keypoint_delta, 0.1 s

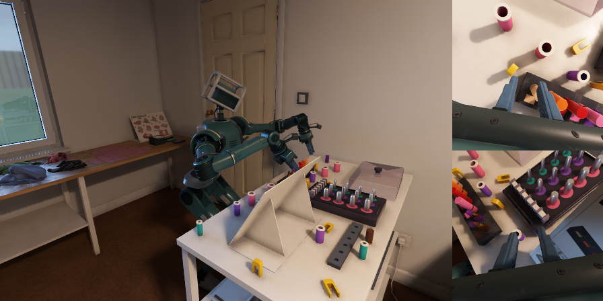R 299 420 1056, 59 77 24, 37 1 -93, 33. L 501 467 1425, 32 93 -18, -50 0 -87, 33. Base. Camera 603, -1 30 96, 100 3 0

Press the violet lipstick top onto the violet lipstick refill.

R500500500500500500500500500 L537505534508500507500500511
